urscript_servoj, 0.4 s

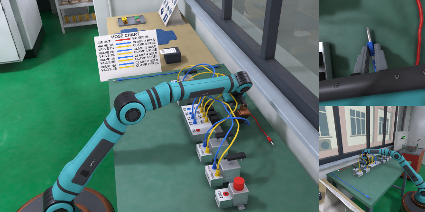R joints -39 38 57 27 84 89, 744 680 20, -28 36 -89, 79 61 0, 13. Base. Camera 939 -778 1001, -31 77 -55, 94 34 -7
servoj([-0.6778, 0.6628, 0.9988, 0.4728, 1.4748, 1.5485])
rq_move(226)
set_base([0.000, 0.000, 0.0000])

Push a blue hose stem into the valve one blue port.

servoj([-0.6484, 0.6886, 0.8142, 0.5047, 1.5412, 1.5391])
rq_move(254)
set_base([0.000, 0.000, -0.0001])
